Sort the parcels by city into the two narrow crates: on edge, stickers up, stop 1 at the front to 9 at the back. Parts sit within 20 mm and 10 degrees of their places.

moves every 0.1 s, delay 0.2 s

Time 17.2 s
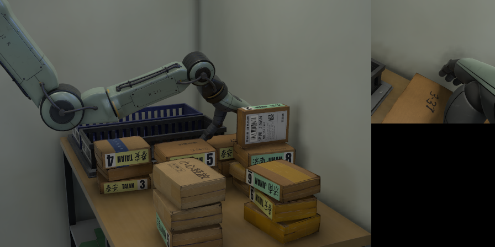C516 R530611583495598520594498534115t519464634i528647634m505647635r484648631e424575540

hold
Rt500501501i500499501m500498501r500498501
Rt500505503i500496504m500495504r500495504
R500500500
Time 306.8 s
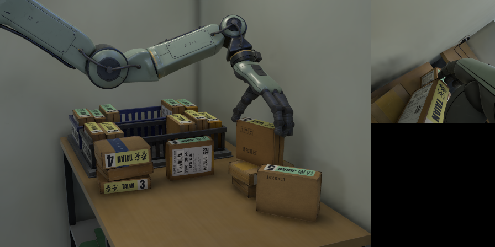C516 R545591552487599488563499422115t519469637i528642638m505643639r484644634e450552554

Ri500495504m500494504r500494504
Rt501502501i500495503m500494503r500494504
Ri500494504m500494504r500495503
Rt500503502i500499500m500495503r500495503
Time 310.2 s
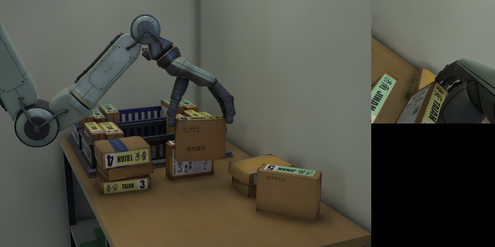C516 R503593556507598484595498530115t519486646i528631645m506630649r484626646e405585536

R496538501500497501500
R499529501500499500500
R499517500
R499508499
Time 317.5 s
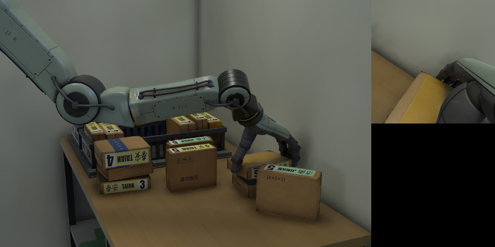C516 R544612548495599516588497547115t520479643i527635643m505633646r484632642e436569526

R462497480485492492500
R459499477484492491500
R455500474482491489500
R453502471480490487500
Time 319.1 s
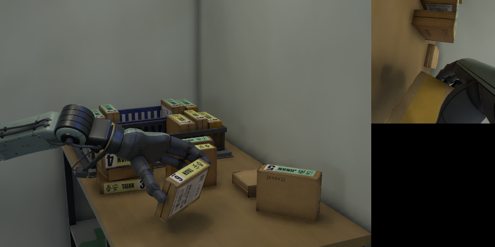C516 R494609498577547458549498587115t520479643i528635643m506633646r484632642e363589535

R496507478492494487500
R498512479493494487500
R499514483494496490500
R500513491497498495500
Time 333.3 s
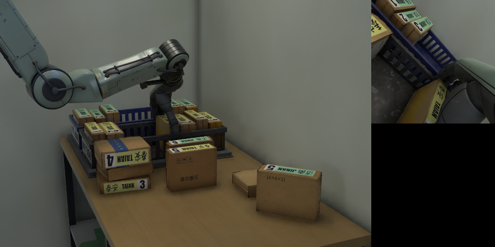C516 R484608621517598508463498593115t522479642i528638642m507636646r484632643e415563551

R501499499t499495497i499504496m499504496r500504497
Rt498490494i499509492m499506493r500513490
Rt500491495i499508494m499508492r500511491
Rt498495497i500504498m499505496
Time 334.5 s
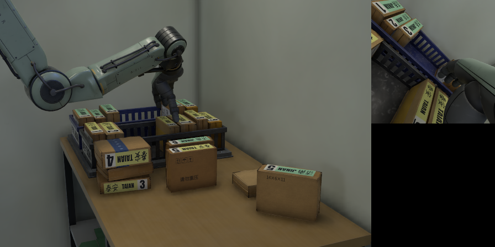C516 R486597614518598505480499598115t520469637i527643637m505644638r484644634e413565547

R510499456499531501500
R510500456499531500500
R510501456499531500500
R510501456499532500500
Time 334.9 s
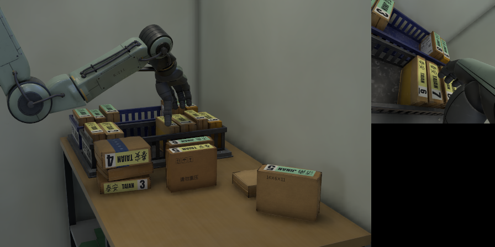C516 R491596595517598497526498596115t520469637i527643637m505644638r484644634e402570539

R511501456499532500500
R511500456499531499500
R511501456499531499500
R510506457499530500500
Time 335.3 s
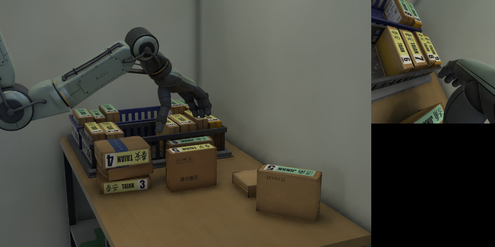C516 R496596575514598489569499573115t520469637i527643637m505644638r484644634e395572535

R510509460499528500500
R508512471499521500500
R505511482499513500500
R502507492
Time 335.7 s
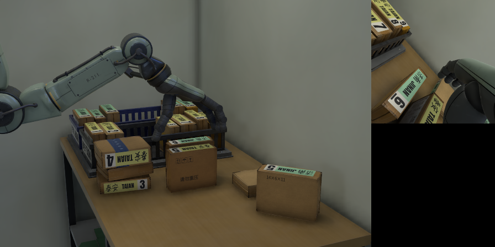C516 R500599558508599485592499539115t520469637i528643637m505644638r484644634e391573533

R501503498499501499500
hold
hold
R500503500500500500500
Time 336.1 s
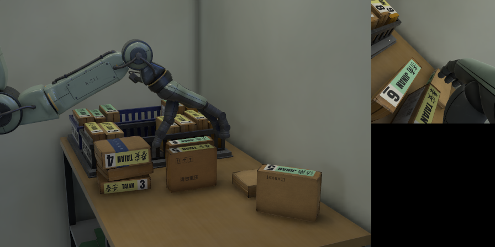C516 R501601556507598484594499535115t520469637i528643637m505644638r484644634e391573533

R500507500
R500512500500501501500
R500516500
R500514500
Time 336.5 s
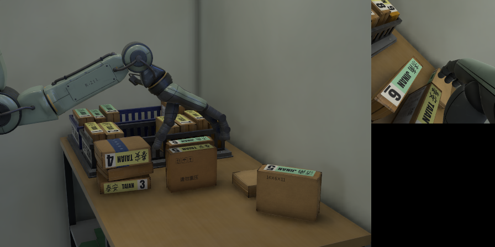C516 R501605556506598484594499534115t520469637i528643637m505644638r484644634e390573533

R500509500
R500504500
hold
hold
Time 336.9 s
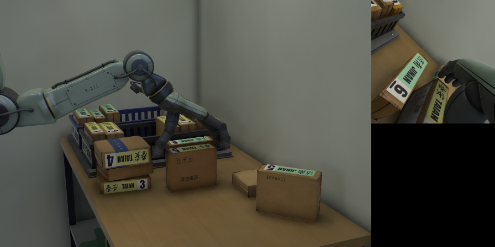C516 R501609556506598484594499534115t520469637i528643637m505644638r484644634e389574532

Rt500503501i500497503m500497503r500496503
Rt500505502i500496504m500496504r500495504
Rt500504502i500495504m500495504r500495504
Rt500503502i500494504m500494504r500495504
Ri500494504m500494503r500495504
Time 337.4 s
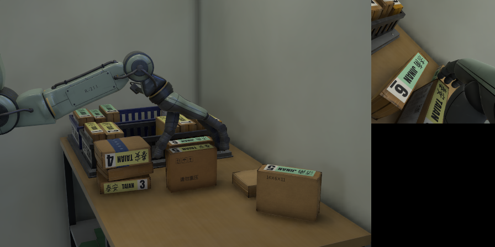C516 R501609556506598484594499534115t520472638i527640640m505641641r484640637e389574532

Rt500502501i500494503m500495503r500494504
Rt500503501i500499500m500495503r500494504
Rt500504502m500496503r500493503
Rt500503502m500496503r500493503
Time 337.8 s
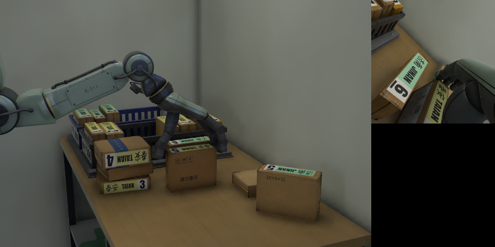C516 R501609556507598484594499534115t520475641i527634644m505634645r484634642e389574532

Rt500503503m500495503r500494502
Rt500503503i500501500m500494503r500496501
Rt500504502m500499500r500496500
Rt500507502i500497501m500498500r500502500
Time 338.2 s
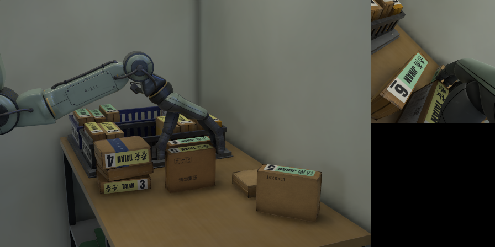C516 R501609556507598484594499534115t520478643i527635643m505629649r484625645e389574532

Rt500513503i500493502m500496500
Rt500516503i500491503m500492501
Rm500491501
Rt499512503i500493503m500488502r500499500
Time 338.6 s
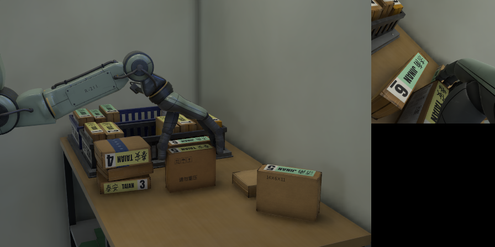C516 R501609556506598484594499534115t520484645i527632644m505630648r484627645e389574532

Rt499510502i500492503
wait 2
R500495500
R500486500
R501473500
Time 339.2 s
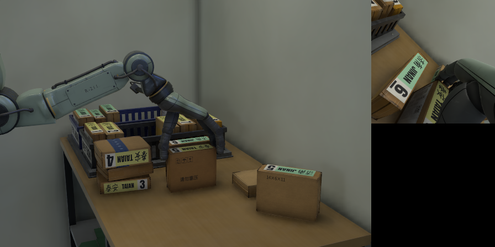C516 R501608556506598484594500534115t520486646i527632644m505630649r484626645e389574532

R500462500t497509502
R500455500
R500454501
R499457505500497500500
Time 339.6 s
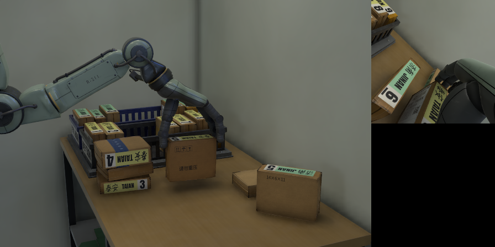C516 R501593556507598484594499534115t520485646i527631645m505629649r484626645e394573533

R495462511500493500500
R490474520500485501500
R485486530500477501500
R481494536500472500500
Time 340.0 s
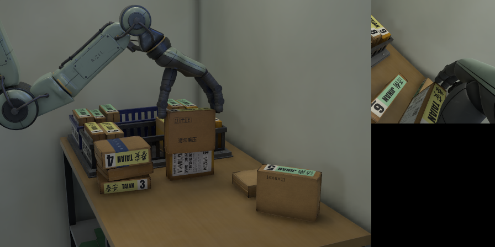C516 R499578559508598485591499541115t519485646i527631645m505629649r484626645e401571535

R479498539500470500500
R479500540500470501500
R480500540500469501500
R480501540501469501500
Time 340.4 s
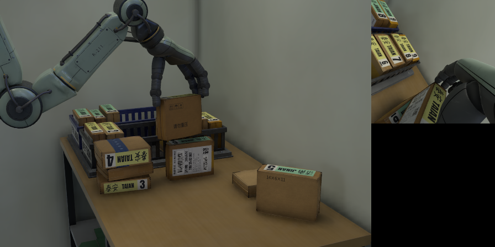C516 R489575577514598489561500579115t519486646i527631645m505629649r484626645e401571537

R480501540501469501500
R480500540501469501500
R480500540501470500500
R480500539501470500500
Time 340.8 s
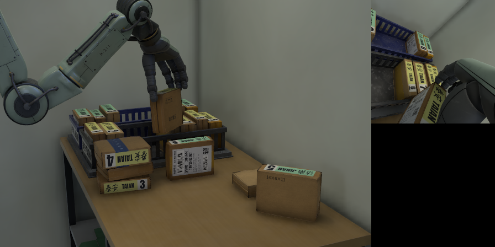C516 R480576595517598497518500598115t519486646i527631645m505629649r484626645e405569541

R480500538501470501500t499509501i499493502m501488502
R484499533501474501500
R488500526500480501500
R492500516500488501500
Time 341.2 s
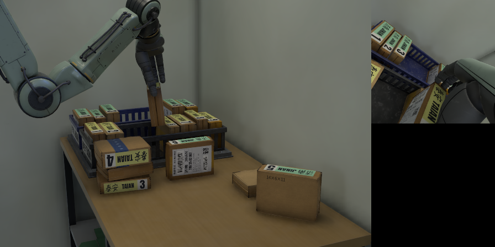C516 R472575611517598505475500597115t520486646i527631645m505630649r484626645e411566548

R497500507501495500500
R499500502
Rt498507501
hold
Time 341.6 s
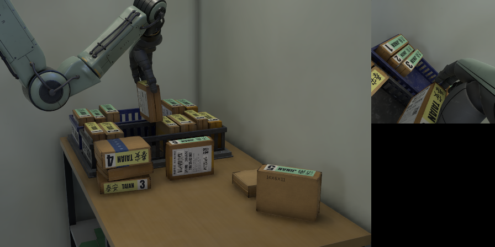C516 R469576616516598507463500593115t520486646i527631645m505630649r484626645e413565550

hold
R500500499501499503500
R500502498502497505500
R501509498502496505500
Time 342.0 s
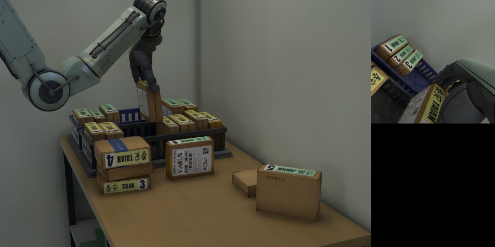C516 R469576616513599508462498593115t520486646i527631645m505629649r484626645e413564550

R501517498502497505500
R500525499
R499530500
R499532501
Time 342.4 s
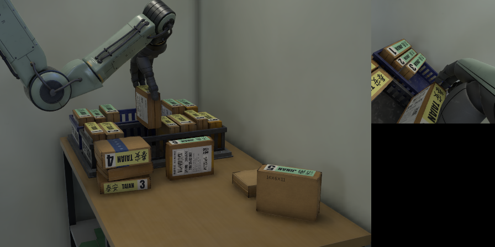C516 R469583615507599510459493591115t520486646i527631645m505629649r484626645e413565549

R499531502
R499530504
R499527505
R501518504
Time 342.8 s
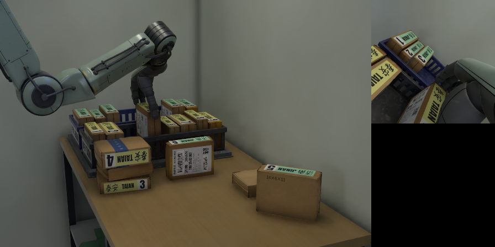C516 R469597616507599510459494591115t520486646i527631645m505629649r484626645e409567547

R505510502
R508504502
R510500503
R510499504
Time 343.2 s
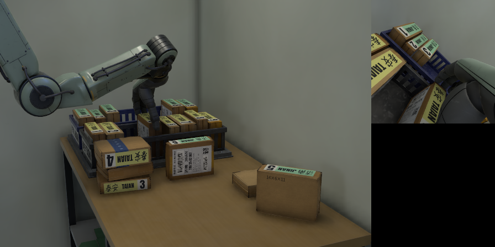C516 R471603618507599510459494591115t520486646i527631645m505629649r484626645e409567547

R508500503
R505500500
R503500498
R503501496t495508501i500492503m501487502
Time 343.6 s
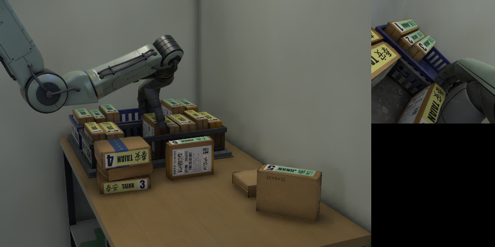C516 R474603619507599510459493591115t521486646i527631645m505629649r484626645e412565549

R503501496
hold
R501500499
hold
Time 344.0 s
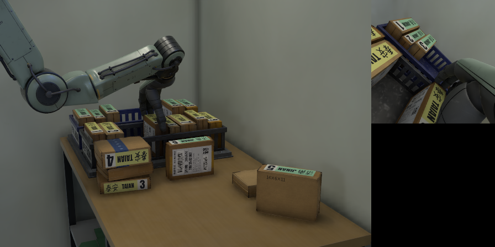C516 R475604618507599510460493591115t521486646i528631645m506629649r484626645e412565548

hold
R501500500500499500500t496506501i500494502m501491501
R501499500t499502501i500498501m500497501
R501498500t500499500i500501500m500501500
R501498500i500501499r500501500
R501498499t499500499m500500499r500502500
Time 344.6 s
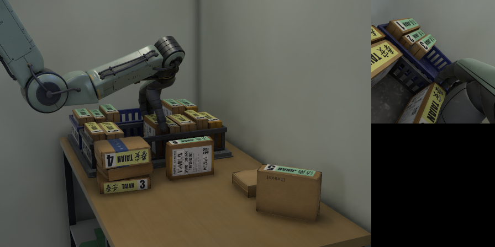C516 R475604618507599510459494591115t522484646i528632645m506630649r484626645e413565548

R500498499t499499499i500500499m500500499r500502499
R500498500t498496498i500502498m500502498r500503498
Rt497493495i499508494m500507494r500508495
Rt497493495i499508495m499508493r500508495
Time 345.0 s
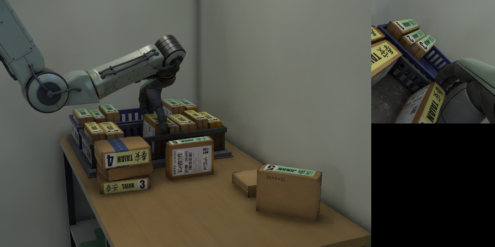C516 R475603617507599510459493591115t521482644i528633643m506632648r484628644e413565548

Rt499496497i499505498m499505496r500508495
Ri500500501
R500495499t501499500i500498502
R502489497500502500500i500497502
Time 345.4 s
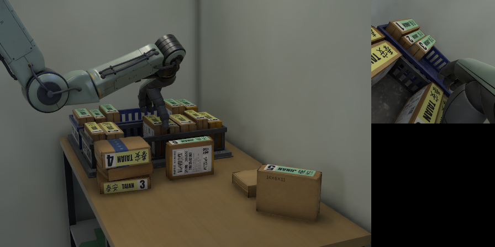C516 R475603617507599510459493591115t519475640i527641639m505639642r484638638e413565548

R511486491500508499500
R521487482500515497500t500498498i500501499m500501498r500502498
R532492471500522496500t497498498m500502498
R540497464500528495500t500498499m500501499
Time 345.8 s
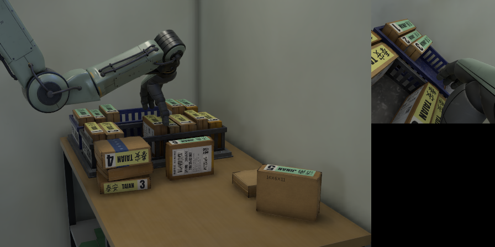C516 R479598615510599510467494594115t520475640i527638641m505639642r484639638e413565546

R544500461499532495500t500495498i500504497m500504497r500504497
R545500461498532494500t501497499i500502499m500502499r500502499
R546500462497532494500t500495497i500505496m500505496r500505496
R546501462497532495500t500495497i500505496m500504496r500505496
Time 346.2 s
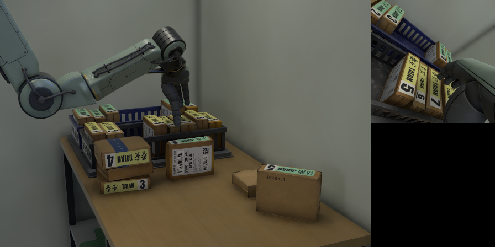C516 R497597599519598503510495599115t519470638i527641639m505642639r484642635e411567541

R546503461496532495500r500504497
R547507461495532495500
R547519462495532495500m500501500
R546531463494531496500
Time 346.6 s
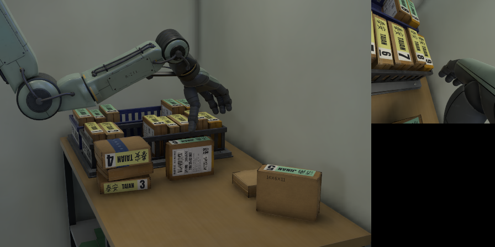C516 R518598581523597488556498583115t519465635i527647635m505646635r484647631e414566539

R540534468494527497500
R534532474495522497500
R529530478496519497500
R523524483497515498500
